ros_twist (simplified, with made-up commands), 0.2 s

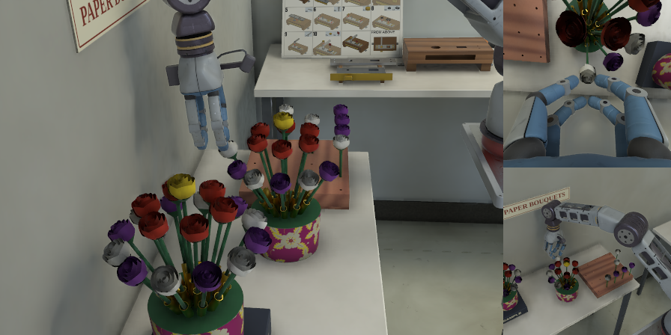R 903 324 172, -10 6 -99, -12 99 7, 22, tips 18 -19 146, 18 19 146, -18 8 143, -18 -9 143. Camera 705 1178 575, 14 -87 -47, -99 -13 -5

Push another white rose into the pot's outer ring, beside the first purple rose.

twist: {linear: {x: 0.035, y: -0.079, z: 0.043}, angular: {x: 0.00, y: 0.00, z: 0.00}}
gripper: {position: 0.033}
thumb: {thumb_x: 0.000, thumb_y: -0.036, thumb_z: 0.000}
index: {index_x: 0.000, index_y: 0.036, index_z: 0.001}
middle: {middle_x: 0.000, middle_y: 0.048, middle_z: 0.007}
ring: {ring_x: 0.000, ring_y: -0.045, ring_z: 0.007}
